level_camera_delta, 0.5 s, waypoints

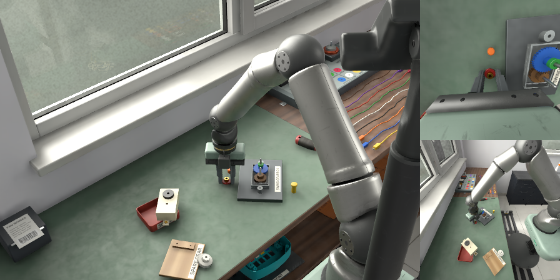R -7 1008 1107, 0 100 -1, 99 0 -10, 25. Base. Camera 1026, -3 61 79, 100 6 0

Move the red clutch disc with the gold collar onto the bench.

R500507500500500500495 B500500500
